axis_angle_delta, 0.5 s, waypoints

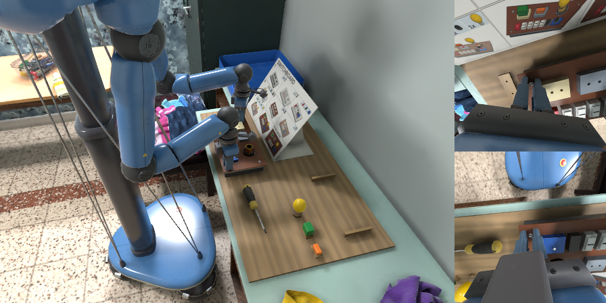R 303 -125 867, 0 0 -100, -8 100 0, 13. L 431 140 865, -1 0 -100, -46 -89 0, 13. Base. Camera 111 -872 1681, 18 70 -69, 97 -24 0

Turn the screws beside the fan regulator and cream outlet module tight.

right position: 0.0 0.0 -0.2; gripper: 0.8
left position: 0.0 0.0 0.0; rotation: 0.05 -0.99 -0.12 0.5; gripper: 0.8
base: 0.0 0.0 0.0
